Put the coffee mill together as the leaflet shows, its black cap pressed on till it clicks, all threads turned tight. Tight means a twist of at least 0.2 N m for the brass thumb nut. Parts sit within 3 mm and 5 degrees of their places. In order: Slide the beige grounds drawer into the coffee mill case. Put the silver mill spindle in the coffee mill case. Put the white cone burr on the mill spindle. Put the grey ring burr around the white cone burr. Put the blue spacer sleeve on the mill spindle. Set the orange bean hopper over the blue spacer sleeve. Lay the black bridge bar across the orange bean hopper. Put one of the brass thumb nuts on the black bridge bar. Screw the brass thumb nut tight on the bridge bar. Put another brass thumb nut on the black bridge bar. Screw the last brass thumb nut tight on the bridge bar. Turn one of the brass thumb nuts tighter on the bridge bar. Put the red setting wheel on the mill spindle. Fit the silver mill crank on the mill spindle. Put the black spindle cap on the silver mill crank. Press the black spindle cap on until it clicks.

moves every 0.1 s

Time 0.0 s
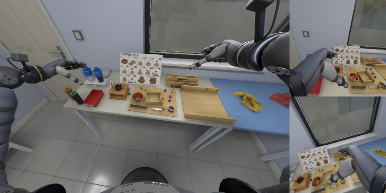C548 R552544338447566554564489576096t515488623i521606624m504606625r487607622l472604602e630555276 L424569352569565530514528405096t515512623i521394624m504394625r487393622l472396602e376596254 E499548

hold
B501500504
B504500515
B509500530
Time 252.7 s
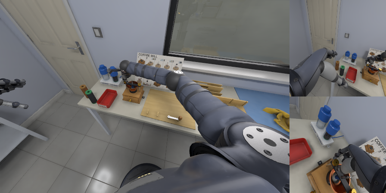C549 R462629404500600500474500596004t504534624i527561626m507545570r490542561l479541556e537573337 L383568313553565554550528418096t515512623i521394624m504394625r487393622l472396602e377595205 E476549

Rt509506498i495492497
Ri496492497
Rt508507498
Rt500498500i500500499
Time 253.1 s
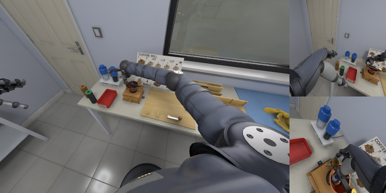C549 R462629404500600500474500596007t508532624i523563626m507545570r490542561l479541556e537573337 L383568313553565554550528418096t515512623i521394624m504394625r487393622l472396602e377595205 E476549

Rt498496500i502503499
Rt497496500
Rt496498500i503501500
Rt495501500i505498500
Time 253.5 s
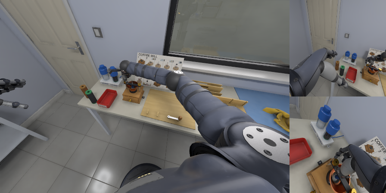C549 R462629404500600500474500596012t505528624i525566625m507545570r490542561l479541556e537573337 L383568313553565554550528418096t515512623i521394624m504394625r487393622l472396602e377595205 E476549

Rt494504500i507496500
Rt495504500
Rt499506500i501494500
Rt505508500i496492499
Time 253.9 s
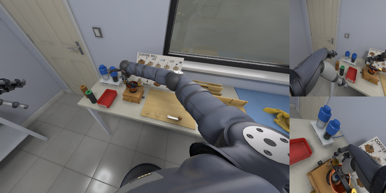C549 R462629404500600500474500596006t499532624i532562625m507545570r490542561l479541556e537573337 L383568313553565554550528418096t515512623i521394624m504394625r487393622l472396602e377595205 E476549

Rt508510499i493489498
Rt509506500i494492498
hold
hold
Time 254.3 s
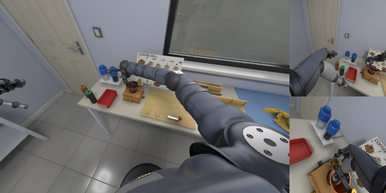C549 R461629404500600500474500596002t503536624i528560626m507545570r490542561l479541556e537573337 L383568313553565554550528418096t515512623i521394624m504394625r487393622l472396602e377595205 E476549

Rt507505499
hold
hold
hold
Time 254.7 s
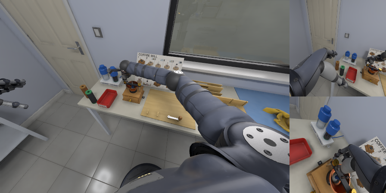C549 R462629404500600500474500596003t504535624i528560626m507545570r490542561l479541556e537573337 L383568313553565554550528418096t515512623i521394624m504394625r487393622l472396602e377595205 E476549

hold
Ri496493497
Rt504508499i496491497
Rt501503499i499495498
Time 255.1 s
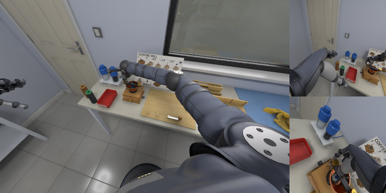C549 R462629404500600500474500596003t505535624i527561626m507545570r490542561l479541556e537573337 L383568313553565554550528418096t515512623i521394624m504394625r487393622l472396602e377595205 E476549

Rt497498499i503500499
Rt496496500i504502500
Rt499494500i500504500
Rt505493500i493506500
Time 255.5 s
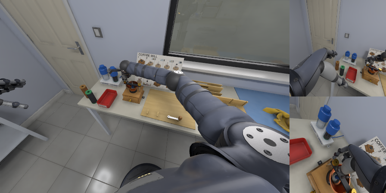C549 R462629404500600500474500596007t501531624i531562626m507545570r490542561l479541556e537573337 L383568313553565554550528418096t515512623i521394624m504394625r487393622l472396602e377595205 E476549

Rt512493500i488507500
Rt513495500i487505500
R500500500t499501500i501499500
Rt502500501i497500500m499499504r500500502l500499501
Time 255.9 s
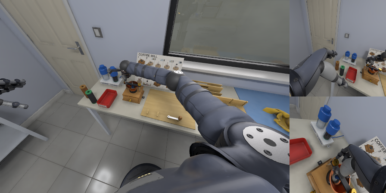C549 R462629404500600500474500596017t513525624i518569626m507545570r490542561l479541556e537573337 L383568313553565554550528418096t515512623i521394624m504394625r487393622l472396602e377595205 E476549

Rt502499500i497500499l500498503
Rt505504500i494500499m499499504r500498504l500498504
Rt503507500i497496500l500499503
Rt501505500i499497500
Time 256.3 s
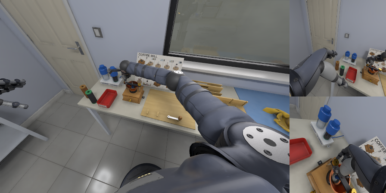C549 R462629404500600500474500596012t515528624i515568625m506544574r490540565l479539559e537573337 L383568313553565554550528418096t515512623i521394624m504394625r487393622l472396602e377595205 E476549

Rt501500500i500496500
Rt501502500i500499500
Rt501506498i501495499l500500499
Rt501511497i501491498m500500497r500500498l501500498
Rt501514496i501489497r500500497l501500497
Ri501489497m500500497
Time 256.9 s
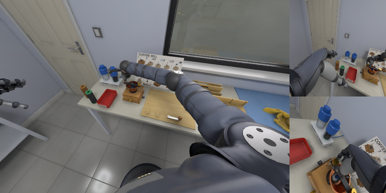C549 R462629404500600500474500596009t515530624i515565625m506544571r490540563l479539557e537573337 L383568313553565554550528418096t515512623i521394624m504394625r487393622l472396602e377595205 E476549

Rm500500497r500500497l501501497
Rm500500497r500500497
Rm500500497l501501498
Rm500500497r500500497l500500498
hold
Rm500500497r500501497l500500498
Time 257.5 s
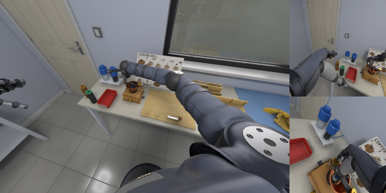C549 R462629404500600500474500596009t515530624i515565625m506544567r491540559l479540554e537573337 L383568313553565554550528418096t515512623i521394624m504394625r487393622l472396602e377595205 E476549

hold
Rm500500497l500501498
hold
Rm500501498r499501499
hold
Rr499501499l500501499
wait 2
Rt501508498i501492498m500500501r500500501l500499501
Rt500497500i500503500m500500502r500499502l500499502
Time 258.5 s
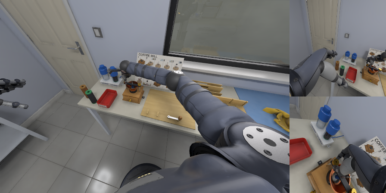C549 R462629404500600500474500596010t515530624i515565625m506545563r490542557l478541551e537573337 L383568313553565554550528418096t515512623i521394624m504394625r487393622l472396602e377595205 E476549

Rt499495500i501505500m500500503r500499503
Rt494497500i505504500l501500502
Rt489501500i511499500m500500502r500500502l501500502
Rt486506500i514494500m500500502r500500502
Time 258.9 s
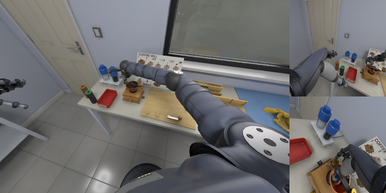C549 R462629404500600500474500596014t507527625i523568625m506545566r490541560l478540554e537573337 L383568313553565554550528418096t515512623i521394624m504394625r487393622l472396602e377595205 E476549

Rt489508500i511492500r500500502l500499502
Rt496509500i503492499m500500502
Rt505511499i496490498r500500501
Rt510513499i493488497r500500501
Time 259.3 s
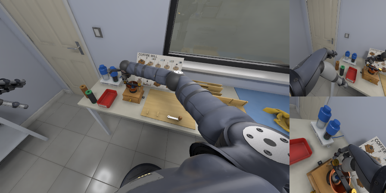C549 R462629404500600500474500596000t502537625i529560625m506545568r490541561l478539555e537573337 L383568313553565554550528418096t515512623i521394624m504394625r487393622l472396602e377595205 E476549

Rt511507499i494490497
Rm500500501
Rt511507498i495491496l501500501
Rt511507498i494491496r500500501
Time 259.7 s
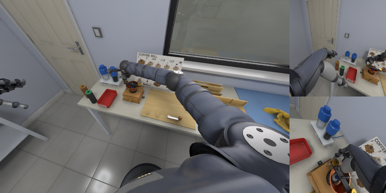C549 R462629404500600500474500596003t504535625i526561625m506545569r490541562l478539556e537573337 L383568313553565554550528418096t515512623i521394624m504394625r487393622l472396602e377595205 E476549

Rt511508497i493491496
Rt512509497i494490496
Rt512511496i495489496
Rt511512496i496488496
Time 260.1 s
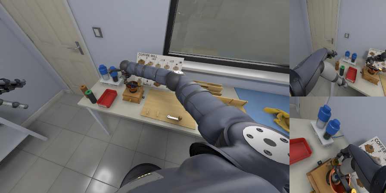C549 R462629404500600500474500596008t512531625i519564625m506545569r490541563l479539557e537573337 L383568313553565554550528418096t515512623i521394624m504394625r487393622l472396602e377595205 E476549

Rt509513496
Rt504499500i497501500
Rt502496500i498504500
Rt501495500i499505500
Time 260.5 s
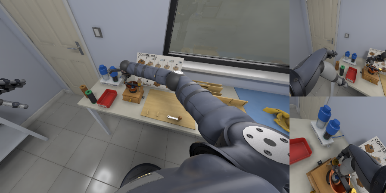C549 R462629404500600500474500596013t516528625i515566625m506545569r490541563l479539557e537573337 L383568313553565554550528418096t515512623i521394624m504394625r487393622l472396602e377595205 E476549

Rt498497500i502504500
Rt491500500i509501500
Rt485505500i514496500
Rt485508500i514493500
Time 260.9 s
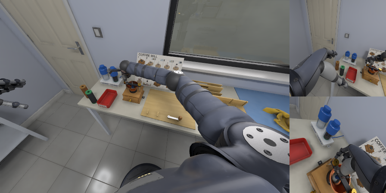C549 R462629404500600500474500596013t505528625i526567625m506545569r490541563l479539557e537573337 L383568313553565554550528418096t515512623i521394624m504394625r487393622l472396602e377595205 E476549

Rt492509499i507492499
Rt502511499i499490498
Rt509512498i494487497
Rt510511499i493487497
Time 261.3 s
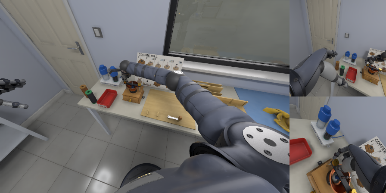C549 R462629404500600500474500596000t502537624i529560625m506545569r490541563l479539557e537573337 L383568313553565554550528418096t515512623i521394624m504394625r487393622l472396602e377595205 E476549

Rt510506499i494490497
Rt510506499
Rt511506498i494490496
Rt511507498i493490496
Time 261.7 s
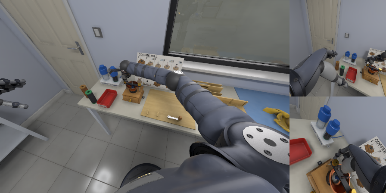C549 R462629404500600500474500596003t505535624i526562626m506545569r490541563l479539557e537573337 L383568313553565554550528418096t515512623i521394624m504394625r487393622l472396602e377595205 E476549

Rt512508497i493490496
Rt512509497i494489496
Rt511511496i495488496
Rt510512496i497488496
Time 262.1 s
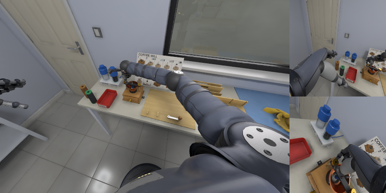C549 R462629404500600500474500596007t512532624i517563625m506545569r490541563l479539557e537573337 L383568313553565554550528418096t515512623i521394624m504394625r487393622l472396602e376595205 E476549

hold
Rt504497500i499503500
Rt503494500i499506500
Rt501495500i500505500
